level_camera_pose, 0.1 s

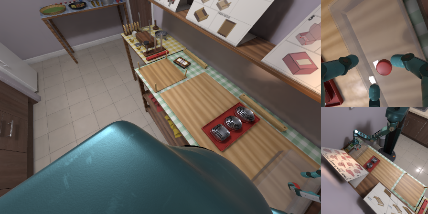R 563 519 -44, 14 94 31, -39 34 -85, 58, tips 0 -37 152, 33 19 152, -33 19 152. Base. Head 49 59. Camera 651, 0 85 52, 100 0 0
R641630239514594531461534415058t500500500i500500500m500500500 B500500500 E500500

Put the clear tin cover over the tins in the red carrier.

R641634239514594531461534415047t500507500i493496500m507496500 E499500
